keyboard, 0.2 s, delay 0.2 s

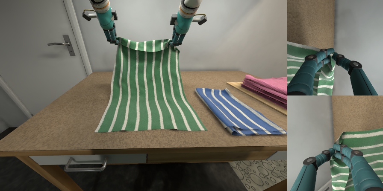R 149 20 542, 1 65 76, 1 76 -65, 0, tips 0 -9 145, 12 3 146, -12 5 146. L -143 5 556, 1 65 76, 0 -76 65, 0, tips 0 -1 144, 12 -10 148, -12 -17 145. Base. Head 0 32. Camera 1067, 0 52 85, 100 0 0

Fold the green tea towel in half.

R> d1 f23 s6 k2 L> d1 f20 s9 k3
